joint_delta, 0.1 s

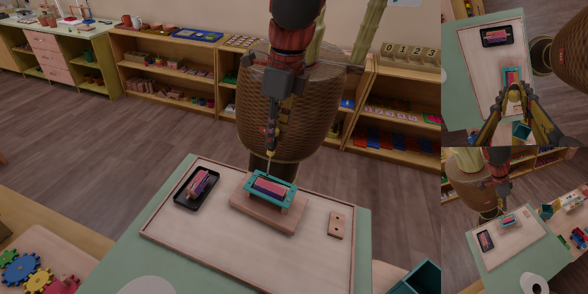R joints -10 -6 40 118 0 28 -76, 392 65 954, -1 0 -100, -100 7 1, 24. Torso joints 265. Camera 853 170 1312, -67 -36 -65, -47 88 0

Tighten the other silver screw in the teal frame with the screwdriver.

R516494500510497496187491
